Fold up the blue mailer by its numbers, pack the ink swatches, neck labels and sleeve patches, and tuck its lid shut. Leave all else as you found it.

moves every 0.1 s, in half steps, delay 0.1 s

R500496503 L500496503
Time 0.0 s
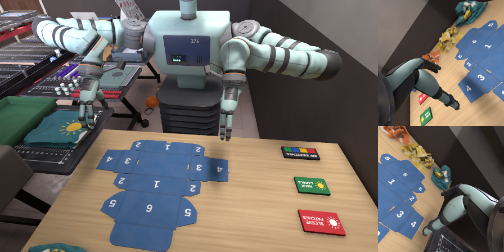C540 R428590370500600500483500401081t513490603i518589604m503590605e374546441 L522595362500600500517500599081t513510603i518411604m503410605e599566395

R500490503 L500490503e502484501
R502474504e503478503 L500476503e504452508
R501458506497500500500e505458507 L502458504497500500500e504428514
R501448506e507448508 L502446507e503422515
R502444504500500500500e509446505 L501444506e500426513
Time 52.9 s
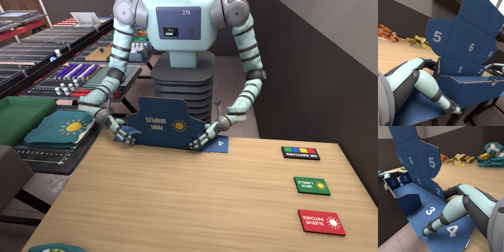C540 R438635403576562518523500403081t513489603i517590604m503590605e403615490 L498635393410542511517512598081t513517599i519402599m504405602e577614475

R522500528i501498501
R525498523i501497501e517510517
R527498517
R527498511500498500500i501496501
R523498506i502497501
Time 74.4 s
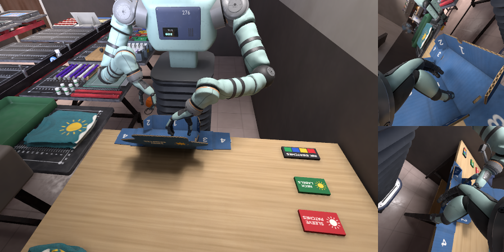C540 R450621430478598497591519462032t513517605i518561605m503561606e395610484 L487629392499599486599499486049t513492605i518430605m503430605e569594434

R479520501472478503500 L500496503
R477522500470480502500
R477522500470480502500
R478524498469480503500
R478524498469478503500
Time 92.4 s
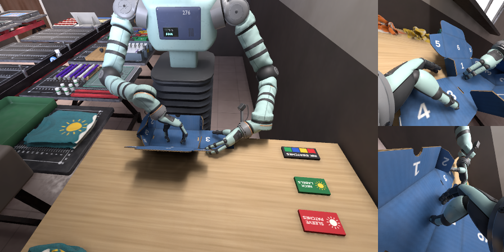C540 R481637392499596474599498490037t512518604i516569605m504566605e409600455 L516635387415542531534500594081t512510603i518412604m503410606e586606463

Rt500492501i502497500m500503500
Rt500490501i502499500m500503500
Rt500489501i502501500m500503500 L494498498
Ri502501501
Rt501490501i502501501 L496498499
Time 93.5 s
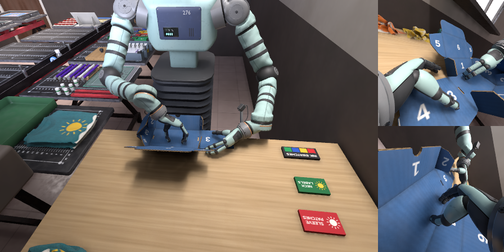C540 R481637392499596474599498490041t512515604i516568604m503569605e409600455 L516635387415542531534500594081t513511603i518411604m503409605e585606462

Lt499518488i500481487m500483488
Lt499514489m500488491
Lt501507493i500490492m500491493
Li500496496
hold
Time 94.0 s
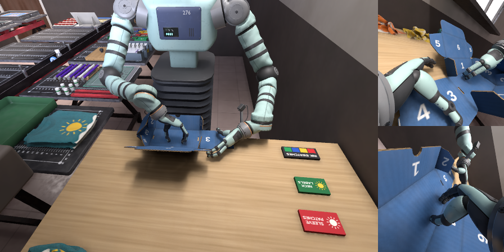C540 R481637392499596474599499490042t512515604i516568605m503569605e409600455 L516635387415542531534500594081t513531590i518391591m503391592e585606462

L497498500t500501499
L478500505499498502500
L453504511
Rm500501501 L450504511
Ri502501501 L460500509
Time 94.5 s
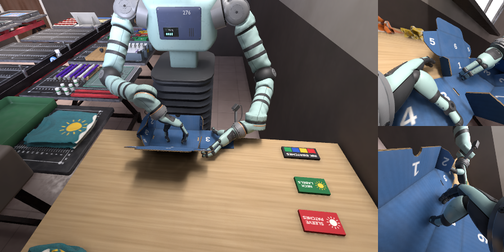C540 R481637392499596474599499490044t511513604i516569605m503570605e409600455 L510636388414542530534500594081t513531589i518390590m503389591e583608463

L476496514
L492492522
L501490524
L501490524498500499500
L497502526490494502500
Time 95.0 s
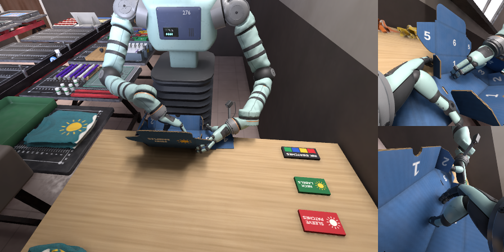C540 R481637392499596474599498490046t511511604i516569605m503571606e409600455 L506635393414542530533501594081t513531589i517389589m503389591e584609466

L494512526481486508500i501502502
L491510521483482505500
L488504511492480501500
L488500506499480502500i500505504
L488500506500480500500t500498502m500503502
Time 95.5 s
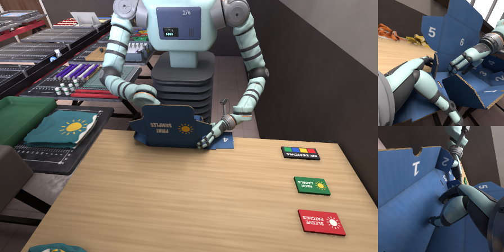C540 R481637392499596474599498490046t511511604i516569605m503571606e409600455 L504637398410542512519512598081t513531589i518387587m503389591e581613478

L490498502500486500500t500493506i500503503m500508506
L496498499t500489509i500503502m500513509
L498498496t500490508m500503502
L498496496t500496504i500504503
L497494497t500501498i500506504m501502499
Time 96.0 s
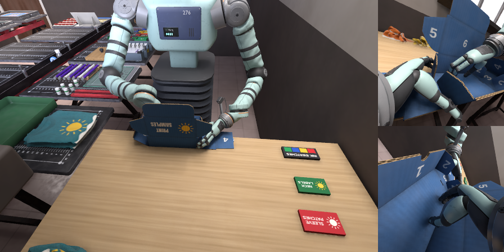C540 R481637392499596474599498490046t511511604i516569605m503571606e409600455 L503636397409542505511511599081t512524596i518389589m503394596e580614481

L497492495t501498499i500508505m501505501
L497492495t501496501
L498494496t502493504i501506504m500504502
L498494496
L498494496t502494504i502505504m500504502
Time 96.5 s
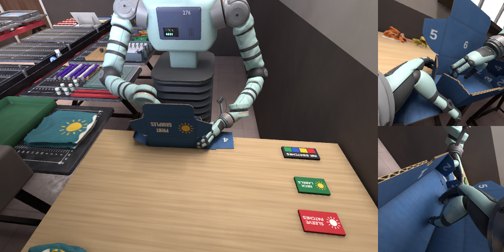C540 R481637392499596474599498490046t511511604i516569605m503571606e409600455 L503635396409542505511511599081t512524595i516394592m503398596e581614480

L497494497t502494504
Lt502493504i502505503m500504502
Lt502493504i502505503
Lt502492503i502505503m501505502
Lt502492503i502505503m501505502
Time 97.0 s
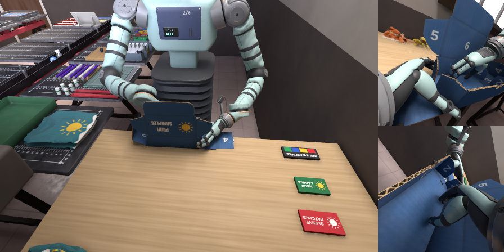C540 R481637392499596474599498490046t511511604i516569605m503571606e409600455 L503635396409542505511511599081t511521597i516396594m502400598e581614480

Lt502492503i502505503m501505502
Lt501493503i502505503m500506502
Lm500506502
Lm501506503
hold
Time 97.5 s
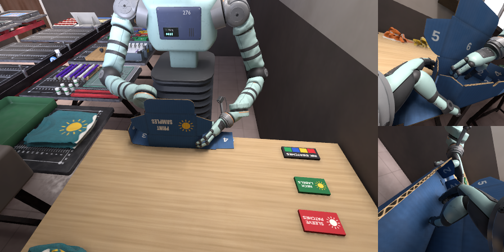C540 R481637392499596474599498490046t511511604i516569605m503571606e409600455 L503635396409542505510511599081t512519598i517399596m502402599e581614480

Lt501493504i501504503m501506503
hold
Lt501491503i501505503m500507502
R497514500503502515500
R499508502505506529500 Lt502490504i501505503m501508503
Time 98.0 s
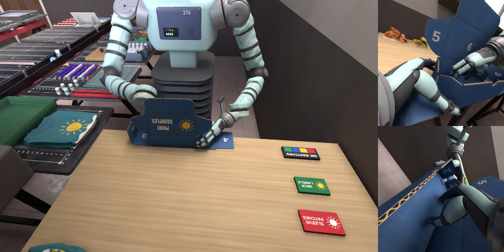C540 R481637392498597474599499490047t512510604i516569605m503570606e409600455 L503635396409542504510512599081t512518599i517399597m502403601e581614480

R499498502503506528500t501498500i501502501 L496498499
R496488499i502503501e510492490
R487462507 Lt501490503i500505502m500508502
R478432518t500499500i502502500
R465426528502504494500i501500500 Lt499489503m500509502
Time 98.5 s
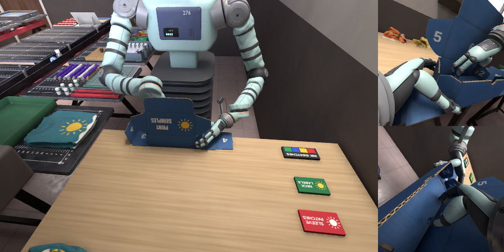C540 R480631392484596476598513487050t513508605i518571606m503570606e411597451 L503635395409542505511511599081t513517600i518401598m503404602e581614480

R451438532504506485500i500499500
R444458532505508478500
R442478531507508472500 L499502502
R441492529509508469500
R439498528508510471500e455520569
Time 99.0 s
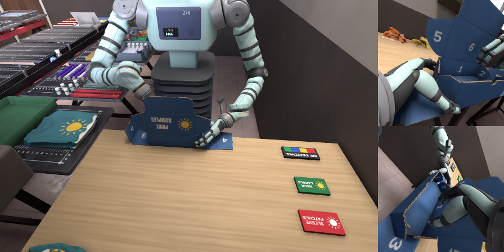C540 R467619401501598481598496481050t513508605i518571606m503570606e395595459 L503635396409542505511512599081t513517599i518402598m504404602e581614480

R452522525508508478500e475526567
R469554519505504484500e495532557
R486562512
R497550507501502498500
R510530498
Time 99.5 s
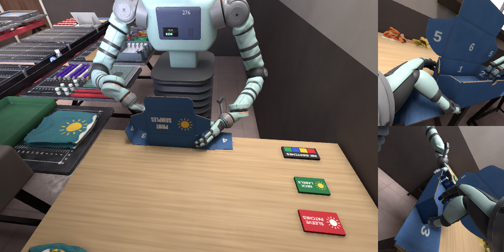C540 R458630405516598485595481475050t513508605i518571606m503570606e389603475 L503635396409542505511512599081t513517600i518402598m504404602e581614480

R518514487
R524502483 Lt500488504m499509502
R521498486
R520498491
R519496495t499503500
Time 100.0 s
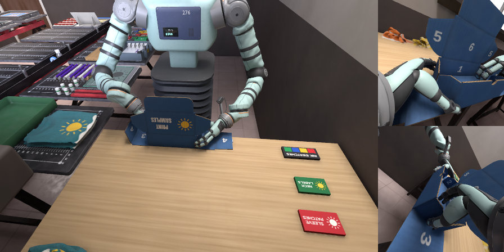C540 R462633402515598485595482475052t513506604i518571606m503570606e394604473 L503635396409542505511512599081t513517600i518402598m504404602e581614480

R514496498
Rt499504500
R496498502t499505500
R485498503
R472496493496492502500t500505500
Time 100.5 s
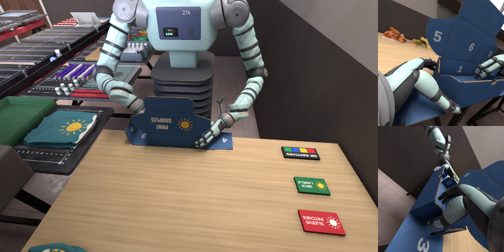C540 R464633402515598485595481475051t512507604i518571606m503570606e395604471 L503635396409542505511512599081t513516600i518402598m504404602e581614480

R465494480492484504500
R474496472489476504500t500499500
R491500472486472504500
R511500486489478504500t498498500
R527500501
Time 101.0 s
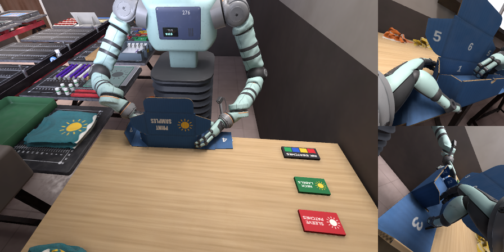C540 R459633395516597479598483495049t513509605i518571606m503570606e394601467 L503635395409542504510512599081t514516600i518401598m503404602e580614480

R529500508e518510497 Lt497489503i500504502
R523498506e517508498
R513496503e511504496
hold
R493498502
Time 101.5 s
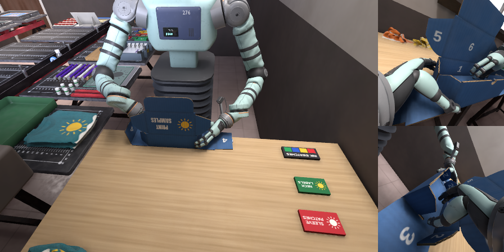C540 R464633396515596479599484497050t513508605i518571606m503570606e397602465 L503635396409542505511512599081t513516600i519401598m503404602e580614480

R483496502
R487470500498504506500
R498434499493508512500
R506414499490508512500
R504410501490506510500
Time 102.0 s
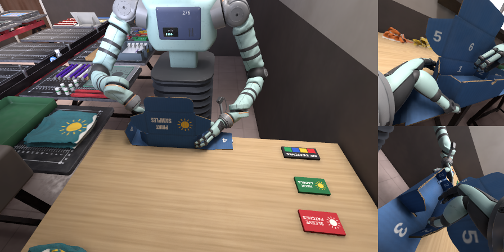C540 R462624396509596475599489494050t513508605i518571606m503570606e394599464 L503635396409542505511512599081t513516600i519401598m503404602e581614480

R503422503492502507500
R500440503495500503500e494478482
R500464503496500502500
hold
hold
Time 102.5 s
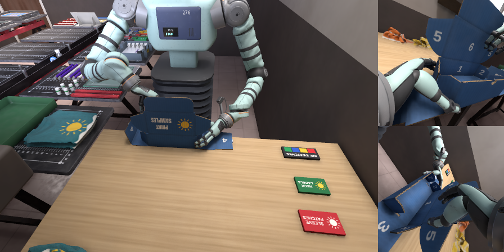C540 R463608396503595468600494492050t512508605i518571606m503570606e391592458 L503635396409542505511512599081t513516600i519401598m503404602e581614480

R483512499505494497500
R467526497509488492500
R463530496510486490500
R463532496512488492500
R472546493507492495500
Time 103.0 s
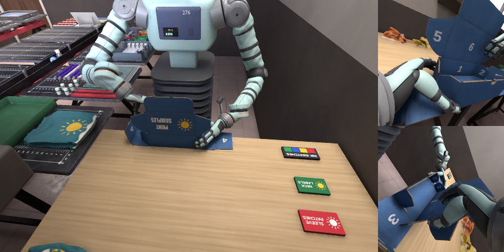C540 R456614395511596476599488500050t512508605i518571606m503570606e389592460 L503635396409542505511512599081t513516600i519401598m503404602e581614480

R486558492
R495562493
R498558496
R500544500
R502530504
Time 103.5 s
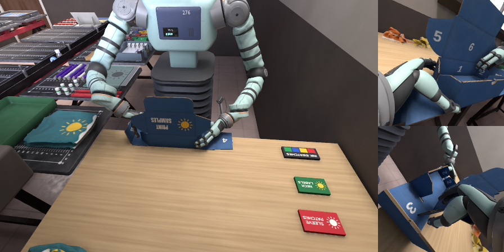C540 R453630393513597478599487502050t512508605i518571606m503570606e392597463 L503635396409542505511512599081t513516600i519401598m504404602e581614480

R511512512
R519502521
R522498520
R525498517
R524498512t501501500
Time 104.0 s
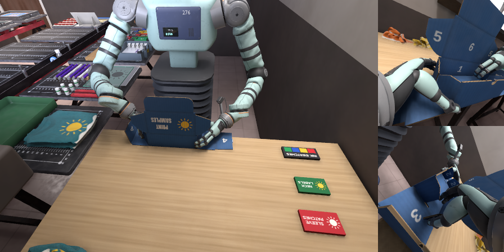C540 R458633396513597478599487502051t512507604i518571606m503570606e393600466 L503635396409542505511512599081t513516600i519401598m504404602e581614480

R523496506
R523496503e517508495
R520498503t501504500
R513498503
R504496501t501506500 Lt500488503i499504502
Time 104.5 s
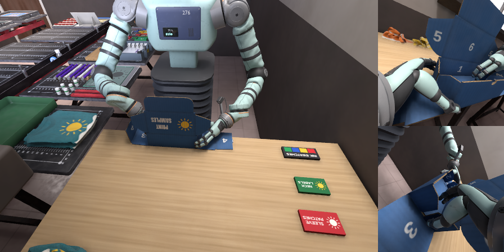C540 R463633398513597478599487502054t513504604i518571606m503570606e397601465 L503635396409542505511512599081t513516600i519401598m503404602e581614480

R492496501t501507500
R483490502
R489460501t500506500
R500426500498502499500t500501500
R501408498491512495500t499498500
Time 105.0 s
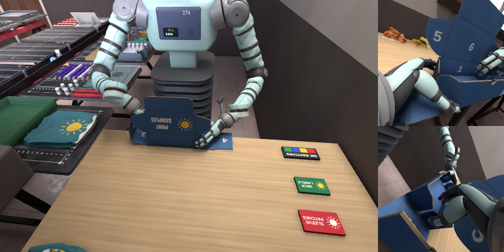C540 R461627397513596477599487502047t513511604i518571606m503570606e394600465 L503635396409542505511512599081t513515600i518401598m504404602e581614480

R500406500484518495500t499497500e481490505
R499440504488512496500e491498508
Re496500505
R498498499498502499500
hold
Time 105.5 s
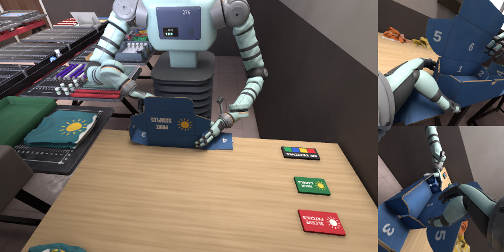C540 R462612397514594468598484494050t513508604i518571606m503570606e390597464 L503635396409542505511512599081t513515600i518401598m504404602e580614480

hold
R500496503
hold
R478498502499498494500t500501500m500499500
R442496502498494486500t500510499i500495499m500496499 Lt498488504
R415498504498492478500t500503500i500499500m500498500
R408500503497492475500t500507500i500496500m500497500e471506549
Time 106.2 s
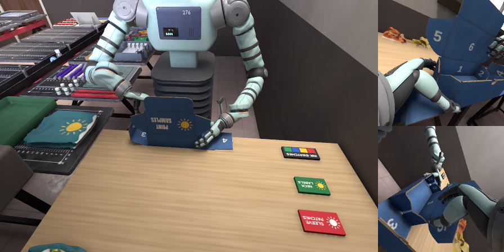C540 R456612397519593468598478496046t513510604i518569605m503569605e387597468 L503635396409542505511512599081t513516600i518401598m504404602e580614480

R409504504496492473500t500497500i499500500m500499500
R415512506497492472500i500499500m500500499
R429528505497492472500t500497500i500501500m500501500
R449546503497490472500
R473554502496492476500
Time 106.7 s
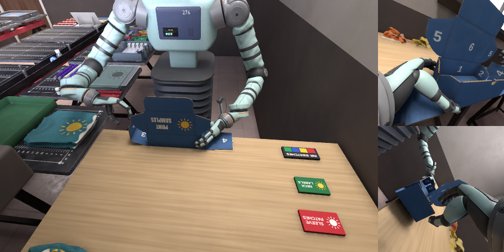C540 R433615398545583468588453504043t513511604i518567605m503567605e382599479 L503635396409542505511512599081t513516600i518401598m503404602e581614480

R492550501498494483500
R514532498497494485500
R538510494496494479500
R549496493497492475500
R546496494498492478500
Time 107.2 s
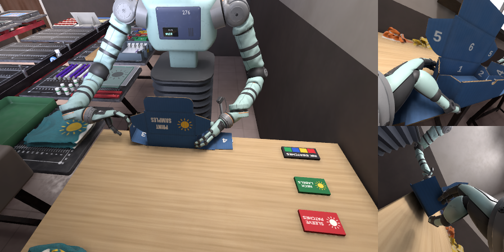C540 R434626397564570469576436512044t513511604i518568605m503568605e390604477 L503635396409542505511512599081t513516600i518401598m503404602e581614480

R541498494497494482500
R538500494497496488500
R537498496495500496500
R532494498492502507500
R530490498490504515500
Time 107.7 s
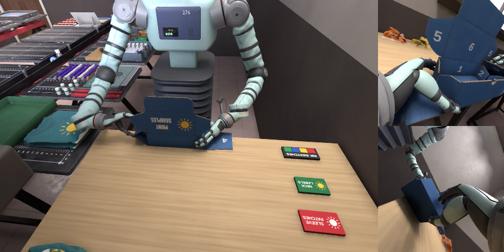C540 R445625395575559470565426517044t513511604i518568605m503568605e398606473 L503635396409542505511512599081t513516600i518401598m503404602e581614480

R527490498488508524500i500499500
R527492498486512527500
R528494500480514528500
R530500501480514528500t500505500i500497500m500498500
R530504498480514528500t501515498i500491499m500495499 Lt500487504
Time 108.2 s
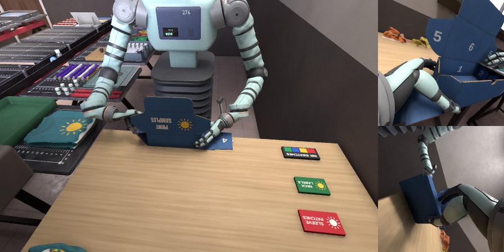C540 R453624394558569456581444520045t513511604i518567605m503568605e399609477 L503635396409542505511512599081t513516600i518401598m503404602e581614480

R527508498483516527500t501521496i500487498m500493498
R524512502484516526500t501516498i500491499m500497499
R517506504484516526500t503515498i500492499m500496500
R513502506486518524500t504511498m500497500
R512500504489514517500t504507499i500498500m500498500
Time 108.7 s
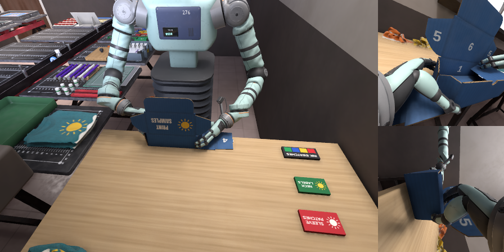C540 R457626393531571437595470513029t511519603i517559604m503562604e402613483 L503635396409542505511512599081t513517600i518400598m503404602e581614480

R507500503494506508500t503505500i500502501m500501501
Rt503503500i500504501
Rt502503500i500504501m500502501
Rt502502500i500503500
Rt502502500
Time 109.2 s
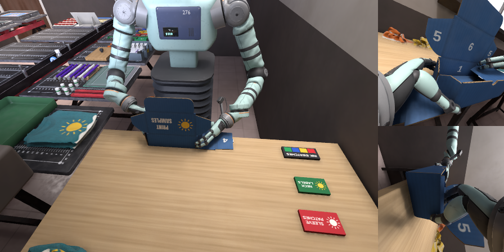C540 R458626393521570431597479508031t512517604i517560605m503561605e403614486 L503635396409542505511512599081t513517600i518400598m503404602e581613480

Rt501501500m500501500
Ri500501500
Rm500501500
R500500500502500501500
R502510501498508509500t501501500
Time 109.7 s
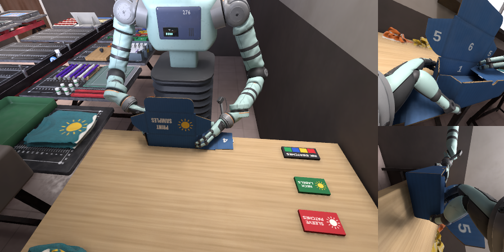C540 R458626393521570432597479508035t512515605i517562605m503563605e404614486 L503635396409542505511512599081t513517600i518400598m503404602e581613480

R504520501496516517500
R506524502497520520500e539518518
R503524503497520520500t500503500i500499500e543518519
R499514502499514514500t501513498i500492499m500496499
R495502503t502525493i500484497m500492498
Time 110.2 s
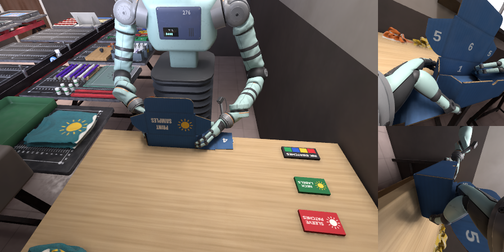C540 R459632393501570428600493495035t513516605i517563605m503563605e411618490 L503635396409542505511512599081t513516600i518400598m503404602e581614480

R493498502t503527490i500481495m500491497
R493498502t502517495i500487497m500497499
R496496505t502516495i500486496m500497499
R496494505499502502500t503518494i500483495m500496499
R493494505t503520493i499482494m500495499
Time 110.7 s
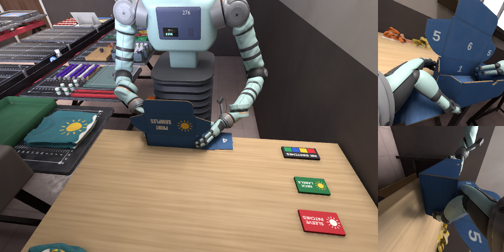C540 R457632394498570428600495493020t512525603i518559605m503556603e411618491 L503635396409542505511512599081t513517600i518400598m504404602e581614480

R493496505t503520492i499486495
Rt503520491i499490496m500497499
Rt504522489i500488495m500497499
Rt504522489i500487494m500497499
Rt505526487i499482493m500492498
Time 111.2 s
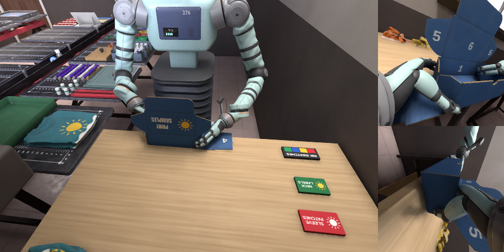C540 R456632394496570428600496491006t512532602i517550603m503551602e411618491 L503635396409542505511512599081t513517600i518400598m504404602e581614480

hold
R502496504500498500500t505527486i497482492m501492497
Rt503528485m501493497
hold
R502498501t505525487i500484493m500493497
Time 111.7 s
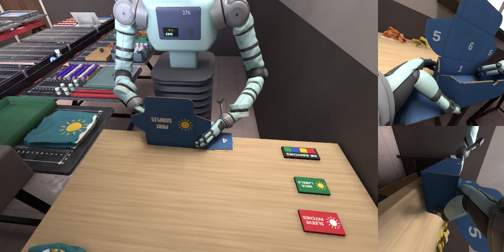C540 R456632394496570428600497492003t513532602i516548603m504548603e410618491 L503635396409542506511512599081t513517600i518400598m504404602e581614480

R500502503t504519492i502489496m500495499 Lt499487504m499509502
R502506504t504515495i502492497m500497499 Lt499490503i500503502m499507502
R502508507t503512496i500493497 Lt500496502i500501501m500502501
R502510507t502509497i500495498m500498499 Lt500501500i500500499m500499500
Rt501504499i500498500m500499500 Lt499501499i500499499m500499499
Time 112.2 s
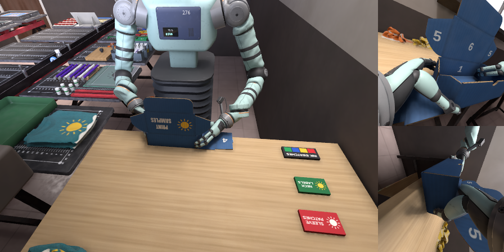C540 R456633394497569428600496492004t512531603i517548604m503548603e410618492 L503635396409542505511512599081t513517599i518400598m504403602e581614480

R503506505t501500499i500501500m500501500 Lt500501499i500498498m500498498
Rt502500499i500501500 Lt499501499
Rt502500499i500502500m500502500 Lt500501499
Rt502500500i500503500m500503500 Lt499501499
Rt502497502i501504501m500501502 Lt498500500
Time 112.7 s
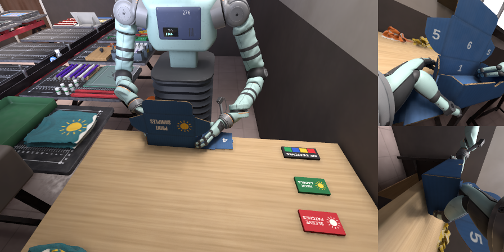C540 R457633395497570429600496492009t511528603i517550604m503550603e411618492 L503636396409542505511511599081t513520598i519397595m504401600e581614480

Rm500499502 Lt499500500
Rt501498501i500502501 Li499501501
Rt501502500i500499500m500501500
Rt501507498i500497499m500500499 Lt500498500i499502501
Rt501511497i500494498m500498498 Lt500498501i500502501
